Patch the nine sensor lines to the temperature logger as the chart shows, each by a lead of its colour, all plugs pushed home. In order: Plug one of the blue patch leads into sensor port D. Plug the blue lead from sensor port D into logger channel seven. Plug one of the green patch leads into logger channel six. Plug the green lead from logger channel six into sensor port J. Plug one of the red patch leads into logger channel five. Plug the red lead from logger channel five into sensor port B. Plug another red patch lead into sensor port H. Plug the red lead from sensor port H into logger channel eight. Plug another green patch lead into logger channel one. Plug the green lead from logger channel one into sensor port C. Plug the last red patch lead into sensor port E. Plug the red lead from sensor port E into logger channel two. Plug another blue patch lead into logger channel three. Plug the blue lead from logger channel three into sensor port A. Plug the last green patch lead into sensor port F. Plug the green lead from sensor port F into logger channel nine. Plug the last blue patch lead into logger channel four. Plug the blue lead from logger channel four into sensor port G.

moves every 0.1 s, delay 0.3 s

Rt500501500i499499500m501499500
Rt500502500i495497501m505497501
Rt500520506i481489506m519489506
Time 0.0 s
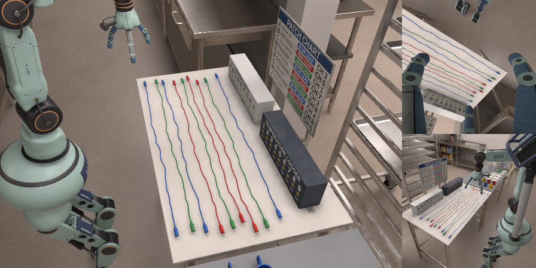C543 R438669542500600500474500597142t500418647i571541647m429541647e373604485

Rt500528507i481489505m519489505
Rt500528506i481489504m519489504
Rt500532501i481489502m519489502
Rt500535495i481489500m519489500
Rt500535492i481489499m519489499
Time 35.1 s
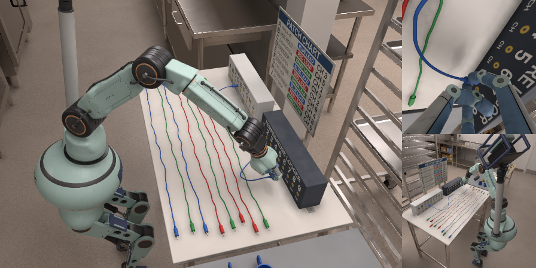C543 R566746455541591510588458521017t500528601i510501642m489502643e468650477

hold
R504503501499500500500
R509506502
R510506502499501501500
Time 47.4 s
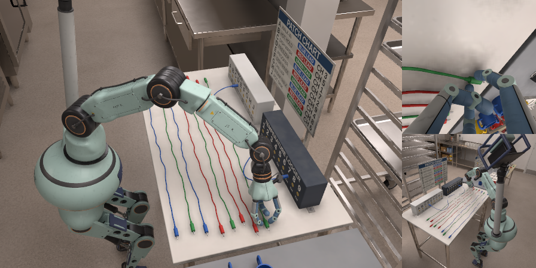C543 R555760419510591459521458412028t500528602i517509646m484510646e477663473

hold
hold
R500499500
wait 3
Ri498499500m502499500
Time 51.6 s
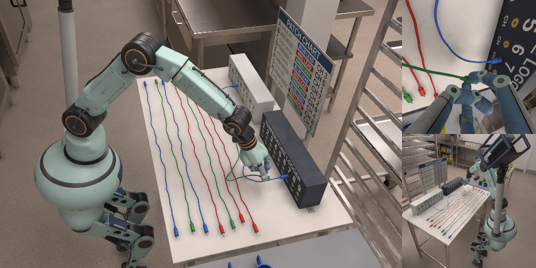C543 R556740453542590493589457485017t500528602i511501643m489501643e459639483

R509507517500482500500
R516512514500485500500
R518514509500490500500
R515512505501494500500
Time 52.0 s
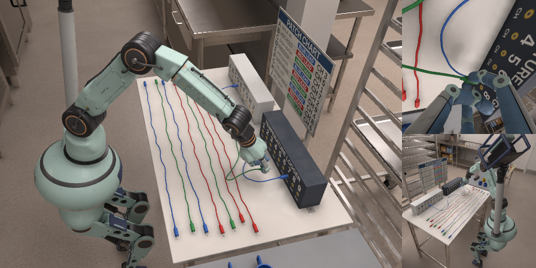C543 R557741461542590505590457512017t500528602i511501643m489501643e461641483

R508507502
hold
R500499500500500499500
hold
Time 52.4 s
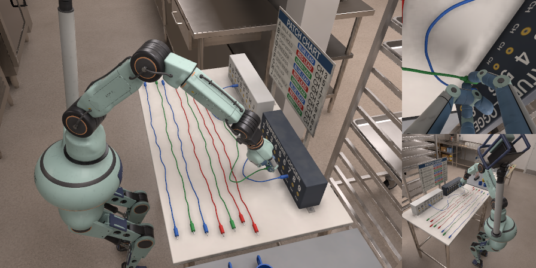C543 R564747465541591511587458524017t500528603i511501643m489501643e467647482

R500500500
R501501500
R505503501
R508505502
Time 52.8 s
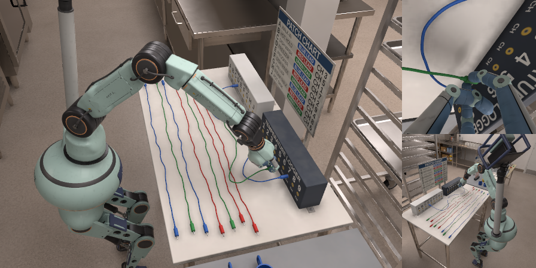C543 R564746465542590511587457524017t500528602i511501643m489501643e467647482

R509505502
R508503502
R507501502
R506500501
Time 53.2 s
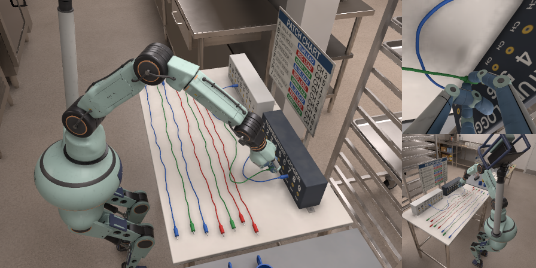C543 R567748465541590511587457524017t500528603i511501643m489501643e469649481

R506500501499499499500
R506500501
R506499502500500500500
R506500502
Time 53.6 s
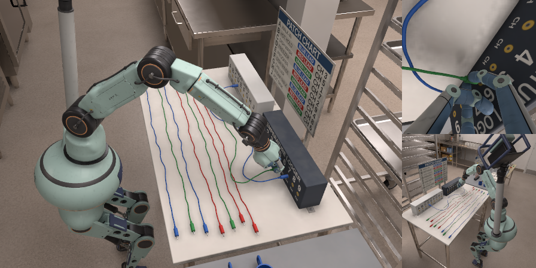C543 R570748466541590511587457524017t500528602i511501642m489501643e470651481

R505500501
hold
R501500499
R499501499
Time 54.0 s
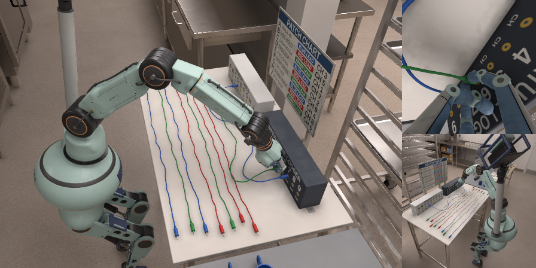C543 R572748467541590511587457525017t500528602i510500642m489498642e471652481

hold
hold
hold
Rt500500498i508504499m492504499
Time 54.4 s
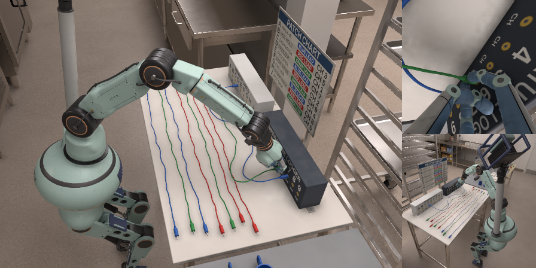C543 R571748466542590511587457525017t500528603i510500642m489499642e471652481

Rt500500499
Ri508504499m492504499
Rt500500501i509506501m491507501
Ri503505504m498506504
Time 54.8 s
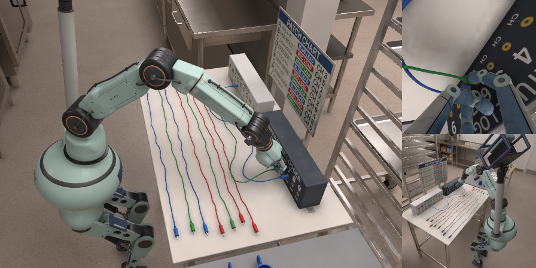C543 R571749466542590511587457525022t500528601i514502641m486501641e471652481

Rt500500501i498503504m502505504
Ri495501503m505502503
Rt500500498i497501502m503501502
hold
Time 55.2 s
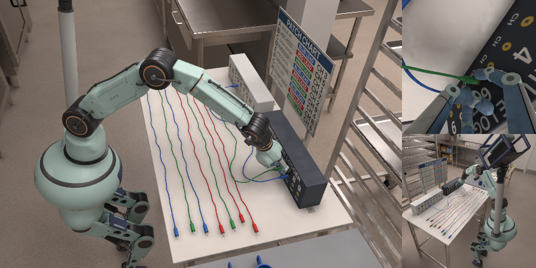C543 R571749466542590511587457524032t500528602i520508644m480508644e471652481

hold
R495500499500501500500m501501501
R489501497500502500500t500500501i499500501
R488500497500502501500
R491500497500502501500t500500502
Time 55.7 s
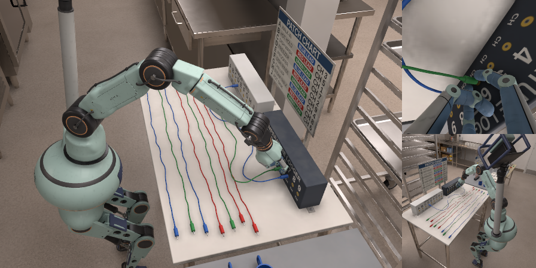C543 R571749466542590511587457524029t500528600i517509646m483509646e471651482

R495501499
hold
R500500500
hold
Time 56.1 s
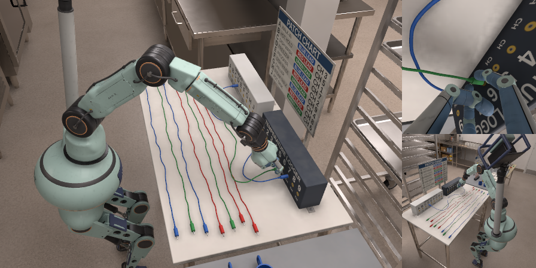C543 R567749465541591510588458522029t500529602i517509647m483510647e469649482

Ri492496500m508495500
Ri492495500
Ri492495499m509495499
Ri494497499m507496499
Ri492497498m509496498
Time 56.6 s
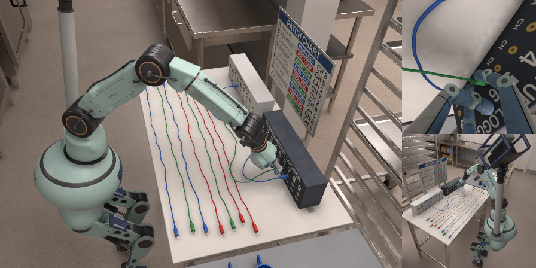C543 R567749465541591510588458522024t500529602i514508647m486508647e469649482

Ri490496497m511495497
Ri487496496m512495495
Rt500500498i486496494m513496493
Rt500499498i485497492m513497493
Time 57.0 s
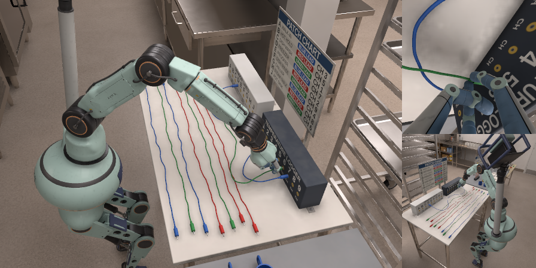C543 R567749465541591510588458522016t500528602i509504648m491504648e469649482

Ri486500493m511500494
hold
hold
hold
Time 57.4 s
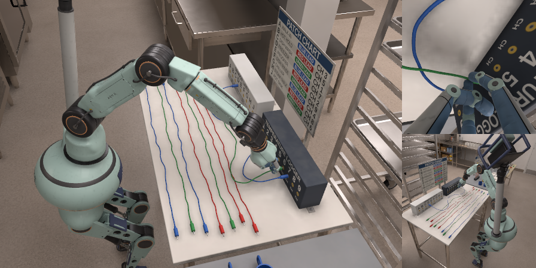C543 R567749465541591510588458522014t500528600i508503648m492503648e469649482

R501499500
R502498501
R505498501
R507498502
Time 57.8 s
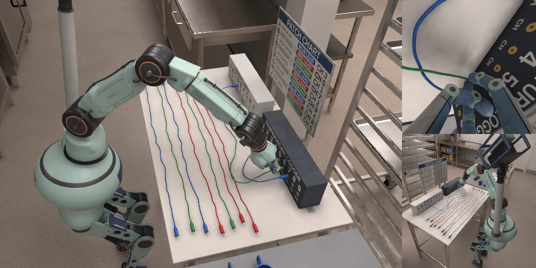C543 R567749465541591510588458522014t500528600i507504648m491504648e469649482

R508498502
R508499502
R509500502t500500499i500509500m505508499
R509500502i500514501m507513500
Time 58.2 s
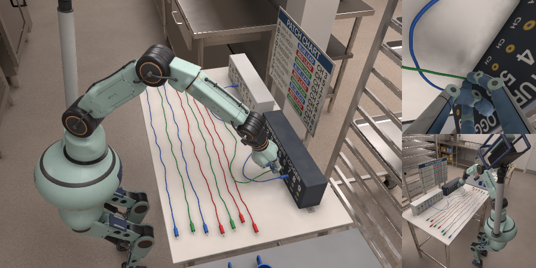C543 R568748465541591510588458522013t500527600i507499646m490500647e469650482

R508500502t500501500i502518501m506513500
Rt500501501i502518503m505514501
Rt500501502i500517503m505514501
Rt500500502i496515503m504514502
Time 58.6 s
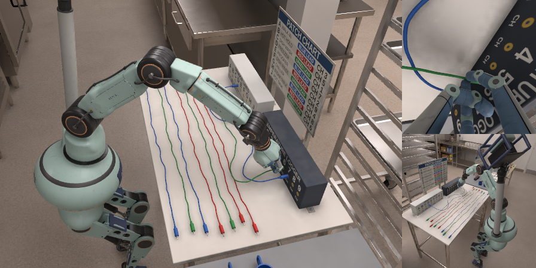C543 R569748466540591510588458522015t500528600i510501646m492500646e470651482

Ri493493499m502506501
Ri503488497m493507500
R504500502t500500498i512490498
Ri515492498m495510500
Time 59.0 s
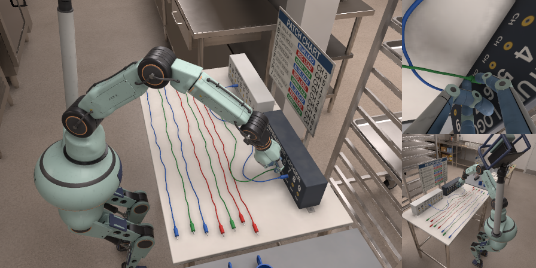C543 R570748466541591510588458522020t500528602i511514649m492499646e470651482

Ri510501498m495509499
Ri499505500m494505501
Ri494507500m497502501
Rt500500501i494505501m499500502
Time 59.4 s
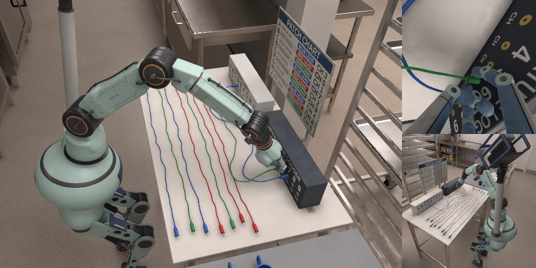C543 R571748466541591510588458522029t500528600i524502646m486507645e471651482

Rt500500502
Rt500500502i498501500m501500501
hold
hold
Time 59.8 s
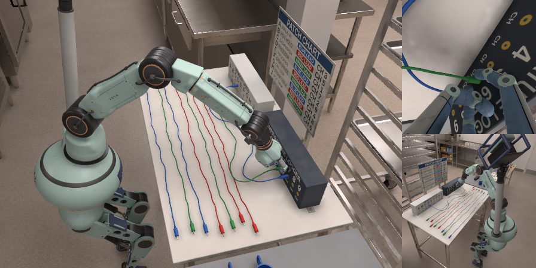C543 R571748466541591510588458522029t500528601i517509647m483509646e471651482

R497501499
R494502498
R494502498
R495502499
R497501499
hold
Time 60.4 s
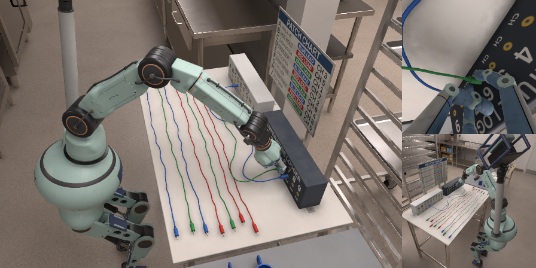C543 R569748466541591510588457522029t500528602i517510647m483509647e470650482

hold
hold
Ri492496500m508496500
hold
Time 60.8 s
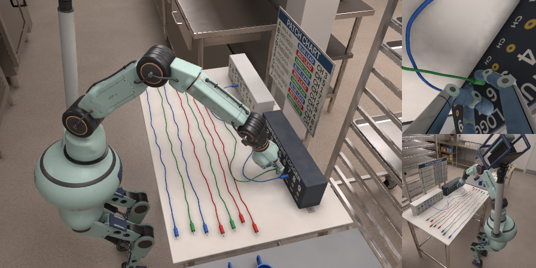C543 R568749465541591510588458522029t500528602i517510647m483509647e469650482

Ri492495500m509495500
Ri492495499
Ri491495499m508496498
R500501500i490496498m511496496
Ri487496495m513496495
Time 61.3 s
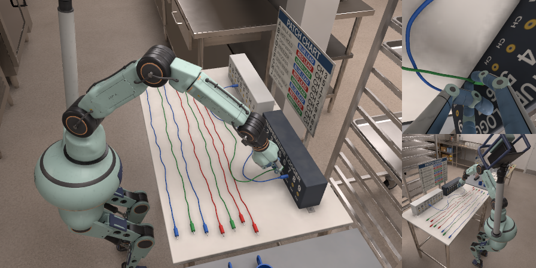C543 R568749465541591510588458522018t500528602i510505648m490505648e469650482

Rt500500499i485496493m514496493
Rt500500498i486498493m515497491
Ri488501494m515498492
hold
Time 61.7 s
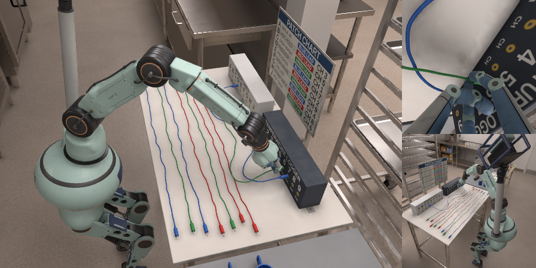C543 R568749465541591510588458522015t500528601i509503649m491504648e469650482

hold
R501499500
R501498501
R503498501
R504498501
R505499502
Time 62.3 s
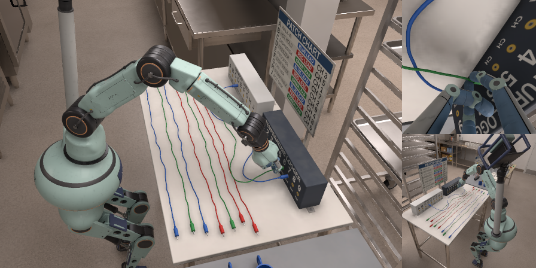C543 R568749465541591510588458522016t500528600i509504648m492504647e469650482

R506499502
R507499502
R507499502i495506498m502507500
Ri493510498m502512501
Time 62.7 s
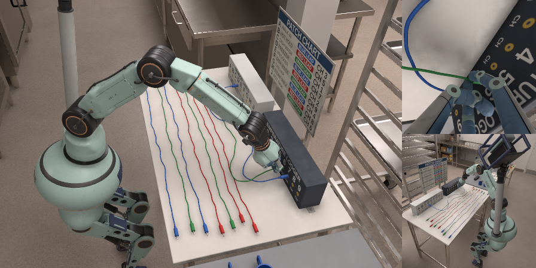C543 R569748466541591510588458522014t500528600i510501647m492501647e470651482

Ri493512498m502515501
Rt500500501i493512499m502516502
Ri493512500
R506499501t500500502i504511499m495512500
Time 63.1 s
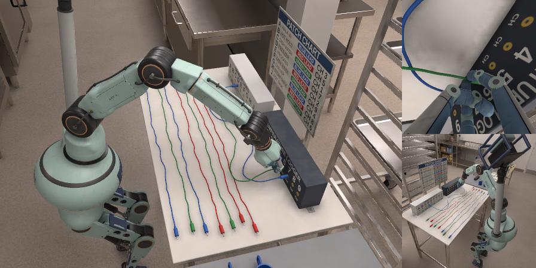C543 R570748466541591510588458522015t500528600i509499646m491499646e471651482

Rm496511499
Ri505510499m496510499
Rt500500499i507507499m493506499
Rt500500498i507501501m494501501
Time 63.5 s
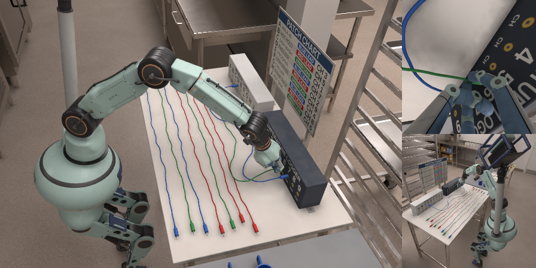C543 R570748466541591510588458522020t500528602i511505644m488506645e471651482

Ri504499502m496499502
Ri501498503m500498502
Ri499499502
Rt500500501
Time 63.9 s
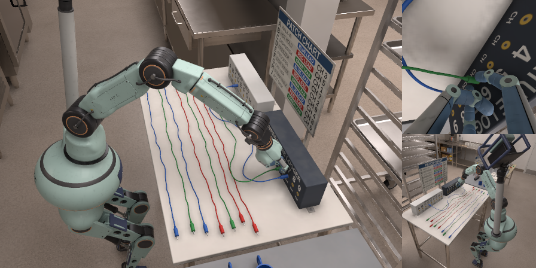C543 R571748466541591510588458522031t500528601i518511645m482511645e471652482

Rm501500500
Rt500500502i499500500
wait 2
R494492499500499500500
R488484499500496500500
R483480507500493500500
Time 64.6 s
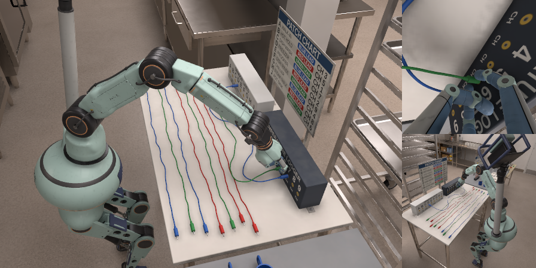C543 R571748466541591510588458522029t500528602i517510647m483509646e471651482

R479482518500490500500
R479489533500487500500
R481497544500487501500
R483501549500487501500
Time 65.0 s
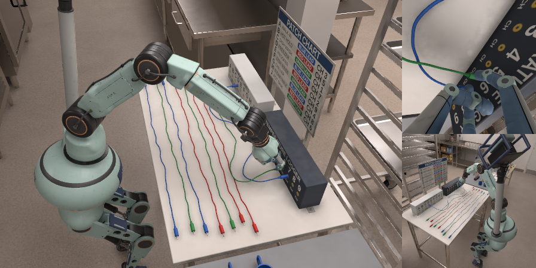C543 R565741468541590513586457528029t500528603i517510647m483509646e464644484

R483502550500486501500
R483501549501486501500
R482501550501487500500
R482501549500487500500
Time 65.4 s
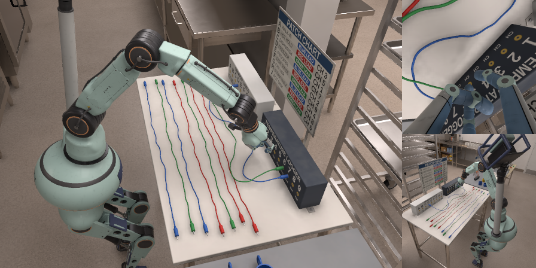C543 R557740488537591520579458545029t500528603i517510647m483509646e459639491

R483501549500486500500
R483502549501486501500
R483502549501487501500
R483501550501487500500
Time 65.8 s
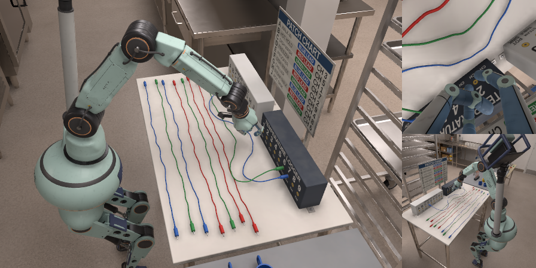C543 R549740510532591527568458560029t500528603i517510647m483509646e456636498

R483501548500487500500
R483501549500487500500
R483501550501486500500
R483501549501487501500
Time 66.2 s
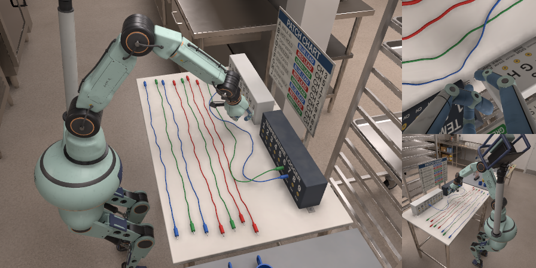C543 R542741532526591534554458572029t500528603i517510647m483509646e454635504

R483501548500487501500
R483501549500486500500
R483501550501486500500
R483501550501487500500
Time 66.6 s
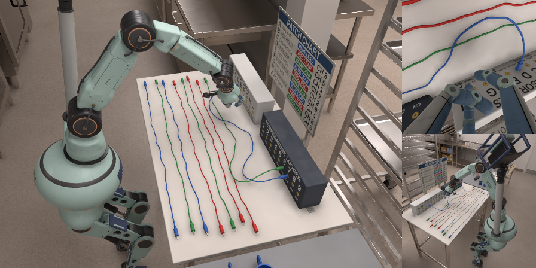C543 R534742554518591538539458582029t500528603i517510647m483509646e453636511

R483501549501487500500
R483501549501487500500
R483501550500487500500
R483501549500487500500
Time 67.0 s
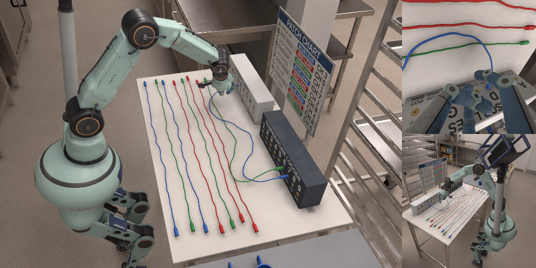C543 R526742576510591541521458588029t500528603i517510647m483509646e454638519

R483502549501486500500
R484503548501487500500
R484505546501487500500
R487513540501488500500
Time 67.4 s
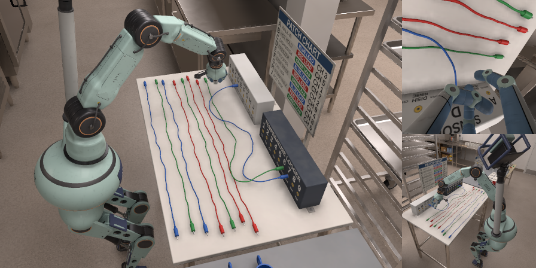C543 R518743598502591542503458591029t500528603i517510647m483509646e456644529

R492521528501490500500
R495522518501493500500
R498518509500496500500
R499510503500498500500
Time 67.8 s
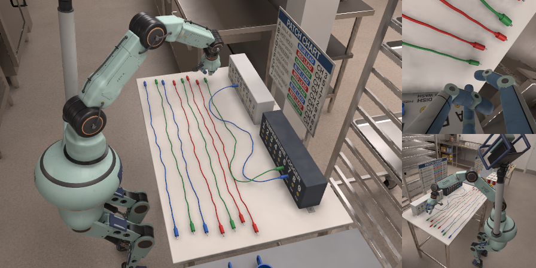C543 R512747617494591542486458590029t500528603i517510647m483509646e459653539

hold
hold
hold
hold
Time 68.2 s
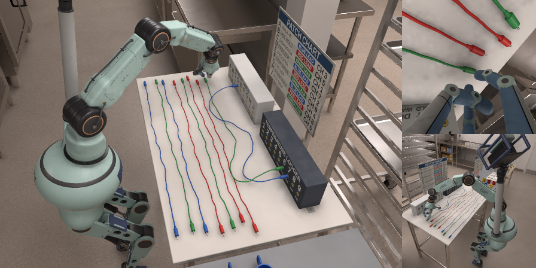C543 R511753621491591541480458589029t500528603i517510647m483509646e460657542

R500502499
R499505499
R499506499
R499505499
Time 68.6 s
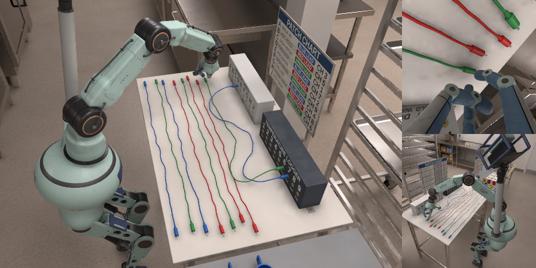C543 R511753620491591541480458588029t500528603i517510647m483509646e460656542

R499505498500499500500
R499505498
R499505499
R499505500
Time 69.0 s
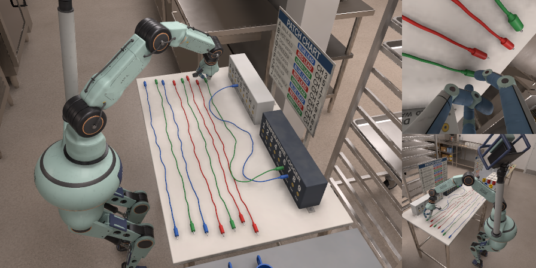C543 R510756620491591541480458588029t500528603i517510647m483509646e460657542

R499506500
R500505500
R500503500
R500502500
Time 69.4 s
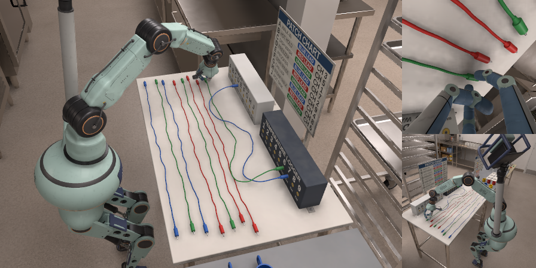C543 R510758619491591541480458588029t500528603i517510647m483509646e461658542

R500502500
R500503500
hold
R500500500i500499500
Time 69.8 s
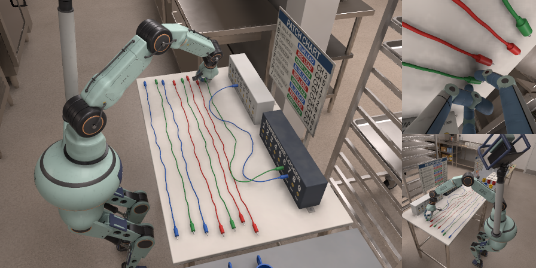C543 R510759619491591541480458588029t500528603i517510647m483509646e461658542

hold
Ri500498500
hold
Ri500498500
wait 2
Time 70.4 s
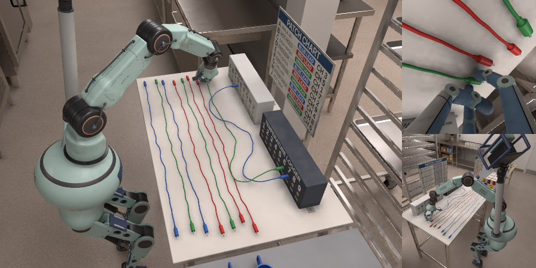C543 R510760619491591541480458588028t500528603i516510647m483510646e461658542

R500500500
hold
Ri501499500
Ri501500500
Ri501501500
Ri501502500
Ri492496500m509495499
Ri484491491m516491491
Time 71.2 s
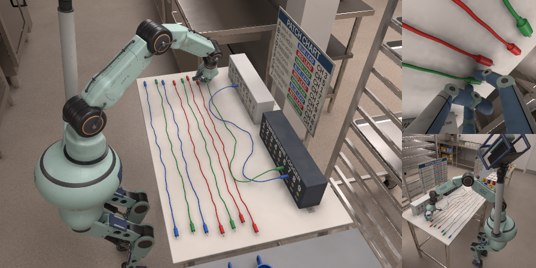C543 R510760619491591541480458588028t500528603i517509647m483510646e461658542

Ri484490491m516491491
R501500500i484490490m516491490
Ri483494489m517495489
R500500500i481497489m518498489
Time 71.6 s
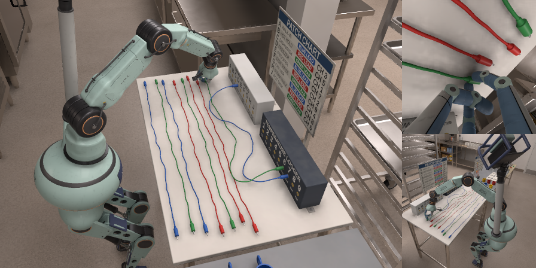C543 R510759619491591541480458588019t500528603i512504644m489503643e461658542

Rt500500499m518500490
Rt500500498i482499490
hold
hold
